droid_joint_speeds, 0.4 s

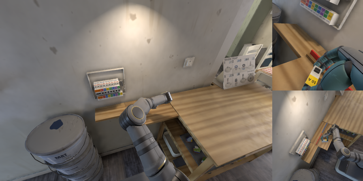R joints -23 65 -71 96 -73 -94 91, 522 -60 914, -10 39 -91, 90 42 8, 42, tips 14 12 104, 18 66 105, 3 66 105. Torso joints 543. Base. Head -17 38. Camera 22 133 1527, 75 -23 -62, -29 -96 0

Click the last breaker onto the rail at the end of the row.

[-0.25, 0.01, -0.31, -0.11, -0.25, -0.01, -0.25, 0.68, 0.001, 0.014, -0.003, 0.000, -0.009, -0.001, 0.000, -0.007, -0.001, -0.002, 0.000, 0.000, 0.000, 0.00, 0.00]
